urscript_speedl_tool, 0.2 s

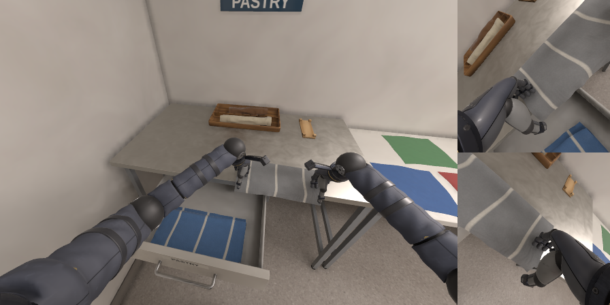R 345 565 432, -3 98 -19, 17 20 97, 70, tips 15 4 124, 21 89 126, 4 89 125, -13 90 121, -28 91 108. L 56 566 497, -7 98 -18, -36 -19 -91, 70, tips 15 -4 124, 21 -89 125, 4 -89 125, -12 -89 122, -28 -92 108. Base. Head 11 40. Camera 1450, 0 64 77, 100 0 0

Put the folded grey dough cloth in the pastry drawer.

speedl(in_tool([-0.003, -0.015, 0.004, 0.00, 0.00, 0.00]), a=5) # right
rq_move(68) # right
set_thumb([0.000, 0.000, 0.000]) # right
set_index([0.000, 0.000, 0.000]) # right
set_middle([0.005, 0.000, 0.002]) # right
set_ring([0.000, 0.000, 0.000]) # right
set_little([0.000, 0.000, 0.000]) # right
speedl(in_tool([0.001, 0.012, 0.003, 0.00, 0.00, 0.00]), a=5) # left
rq_move(69) # left
set_thumb([0.000, 0.000, 0.000]) # left
set_index([0.000, 0.001, 0.005]) # left
set_middle([0.000, 0.000, 0.000]) # left
set_ring([0.000, 0.000, 0.000]) # left
set_little([0.000, 0.000, 0.000]) # left
set_base([0.000, 0.000, 0.00])
set_head([0.00, 0.00])
